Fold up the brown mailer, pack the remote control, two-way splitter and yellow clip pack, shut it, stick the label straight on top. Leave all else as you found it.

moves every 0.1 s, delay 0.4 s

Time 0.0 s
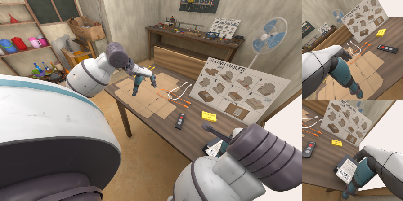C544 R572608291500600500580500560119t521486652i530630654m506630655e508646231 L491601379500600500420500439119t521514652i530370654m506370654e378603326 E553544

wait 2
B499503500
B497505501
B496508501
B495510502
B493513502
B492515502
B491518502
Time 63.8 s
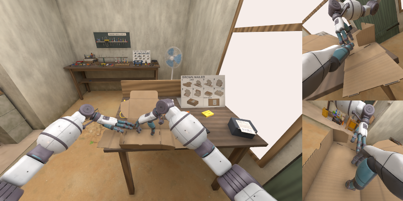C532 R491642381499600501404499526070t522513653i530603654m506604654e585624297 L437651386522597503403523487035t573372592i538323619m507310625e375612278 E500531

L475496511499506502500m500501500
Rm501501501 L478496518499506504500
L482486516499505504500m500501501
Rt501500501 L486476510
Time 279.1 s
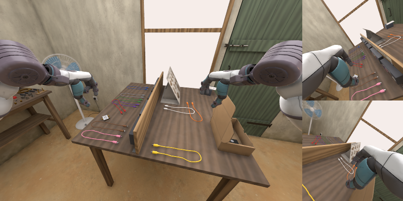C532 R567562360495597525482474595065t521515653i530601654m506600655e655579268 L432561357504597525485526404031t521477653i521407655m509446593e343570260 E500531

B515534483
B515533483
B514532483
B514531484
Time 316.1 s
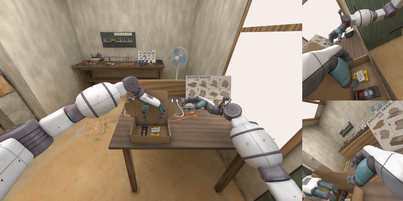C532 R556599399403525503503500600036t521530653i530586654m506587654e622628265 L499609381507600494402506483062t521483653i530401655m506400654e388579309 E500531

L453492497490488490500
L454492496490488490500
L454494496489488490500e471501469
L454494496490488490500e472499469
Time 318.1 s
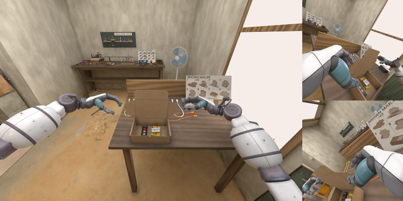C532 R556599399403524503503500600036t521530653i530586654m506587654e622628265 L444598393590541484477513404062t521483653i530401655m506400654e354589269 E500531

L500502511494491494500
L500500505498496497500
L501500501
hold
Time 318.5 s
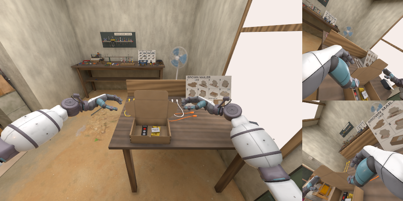C532 R556599399403524503503500600036t521530653i530586654m506587654e622628265 L444598400596527494494502400062t521483653i530401655m506400654e355591269 E500531

hold
R489508500500499500500t500503500i500498500m500497500 L510508500500502500500t500496500i500504500m500503500
R478515500500498500500t500502500i500500501m500500501 L521515501500503500500t500493500i500507500m500507500
R474514501500498500500t500505499i500497500m500499500 L525514501500503500500t500490500i500510500m500510500
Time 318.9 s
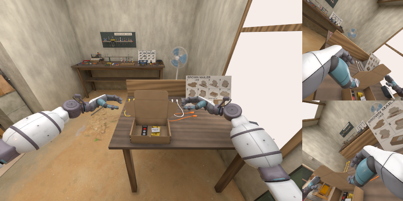C532 R556599399403524503503500600036t521530653i530586654m506587654e622628265 L444598402597524497497500400062t521483653i530401655m506400654e355592269 E500531

R476507501t500501500i500498500m500498500 L523506501t500489500i500511500m500511500
R477502500t500501500m500498500 L523502499t500490500i500506500m500506500e504498508
R478500500t500504499i500496499m500498499 L522500498500500501500t500497500i500506500m500505500e503496507
R486499500t500499500i500499500m500499500 L513499499i500502500m501500500e502498504
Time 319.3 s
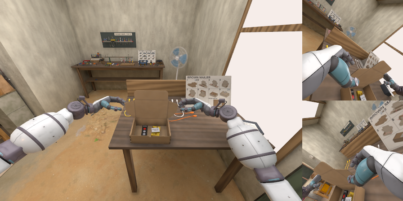C532 R548604399403524500500500600031t521533653i530584655m506585654e619630265 L452603402597524494493500400046t521475654i530409655m506409654e359595271 E500531

Lt500497499i500505499m500502500
L500501500t500498500i500501500
Rt500499501i500501500 Lt500498500i500502500m500501500
Lt500495499i500503499m500502499
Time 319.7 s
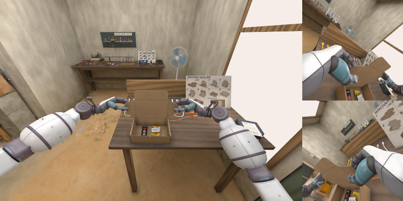C532 R540604399403524500500499600027t522535652i530582654m506583654e615632267 L459603402597525493493500400034t521470654i530416655m506414654e361595274 E500531

Lt500499500i500499500m500501500
Rt500503500i500497500m500497500 Lt500498500i500503500m500503500
Rt500506500i500496500m500495500 Lt500497500i500503500m500504500
Ri500496500m500495500 Lt500496500i500505500m500504500
Rt500505500i500496500m500495500 Lt500496500i500505500m500504500
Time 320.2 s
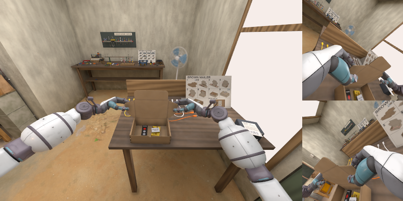C532 R540604399403524500500500600030t521532653i530583654m506583654e615632267 L459603402597525494493500400027t522465653i530419654m506416654e360595274 E500531

Rt500505500i500496500m500495500 Lt500497500i500504500m500504500
Rt500505500i500496500m500495500 Lt500496500i500505500m500504500
Rt500505500i500495500m500495500 Li500505500m500504500
Rt500505500i500495500m500495500 Lt499496500i500505500m500504500
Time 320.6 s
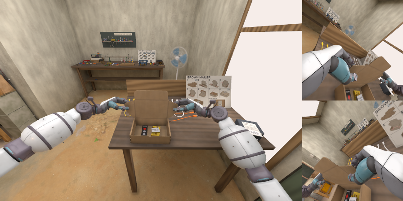C532 R540604399403524500500500600019t521538653i530578654m506577654e616632267 L459603402597525494493500400019t522462653i530423655m506421654e360595274 E500531

Rt500505500i500495500m500495500 Lt499496500i500505500m500504500
Rt500505500i500495500m500501500 Lt500496500i500505500m500504500
Rt500505500i500495500m500502500 Lt500496500i500505500m500504500
Rt500500499i500495500 Lt500496500i500501500m500505500
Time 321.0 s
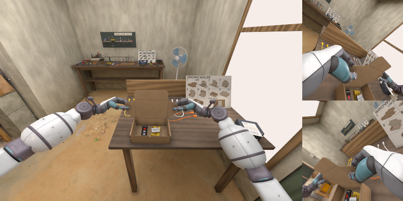C532 R540604399403524500500500600006t522545653i530572655m506571655e616632267 L459603402597525494493500400008t521457653i530430655m506427654e360595274 E500531

Rt500505498i500497499m500496499 Lt500501500m500505500
Rt501515495i500491496m500493498 Lm500505500
Rt503525490i499486493m500491496 Lt501490497i499509497m500501499
Rt503525490i499485493m501492496 Lt502479493i499515495m500503497
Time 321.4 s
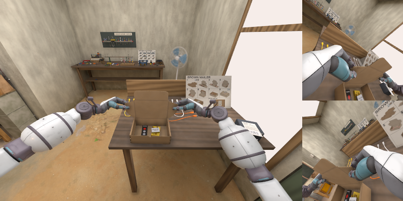C532 R541604399403524501500500600002t521548654i530568655m506572655e616632267 L459603402597525494493500400002t521454653i530433655m506431654e360595274 E500531

Ri499484493 Lt503472490i499518493m500505496
Lt503475490
Lt503475490i499518492m501507497
hold
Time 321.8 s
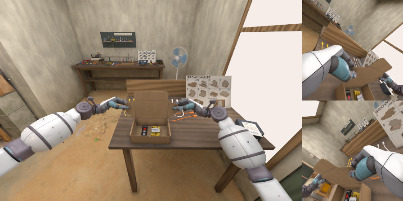C532 R540604399403524501500500600000t521550653i529567654m506568654e616632267 L459603402597525494493500400000t521453653i530435655m506433654e360595274 E500531

hold
hold
R500501499500505500500 L500500498500495500500
R500501497501510500500 L500500497500490500500
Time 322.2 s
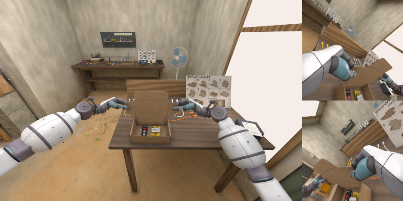C532 R540604399403524501500500600000t521550653i529567654m506568654e616632267 L459603402597525494493500400000t522452653i531435655m506434654e360595274 E500531

R500501495501512500500 L500500495501488500500
R499501496500512500500 L501500496501488500500
R499501497500511500500 L501500497501489500500
R499501497501511500500 L501501498501490500500
R499501497501509500500 L503500498501492500500
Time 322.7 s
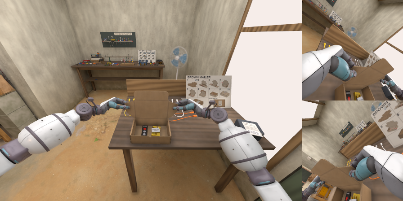C532 R541604398403524510510499600000t522550653i529567654m506569654e617634262 L459603401597525503503500400000t522452653i531435655m506434654e356591271 E500531

R499501498500507501500 L503499498501495500500
R499501499500505501500 L501500498500496500500
R498501499500504500500 L500501499500496500500
R498500499500504500500m500490496 L500500499500495500500
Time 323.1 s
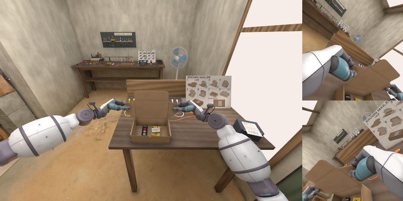C532 R541604397407524527527498596000t521551653i529567654m506569654e615638256 L460603401595524520520502402000t522452653i531435655m506433654e350576271 E500531

R498500499501506500500 L500500499500494500500
R498501498501509500500 L500500498500492501500
R498501496501512500500 L501500497500489500500
R497500495500513500500 L501500495500487500500
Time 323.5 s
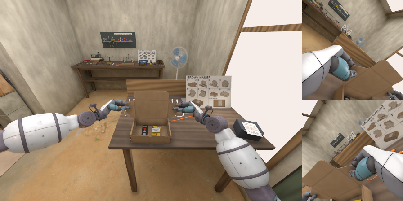C532 R540604397408523533533498594000t521551652i529567654m506569654e611641254 L460603400594523526526502403000t522452653i532435655m506433654e349562275 E500531

R497500494500514501500 L502501494500486500500
R497500494500514501500 L502500494500486500500
R497501494500515501500e451518488 L503500494500486500500
R497501494500515500500e458513489 L503500494500486500500e507503509
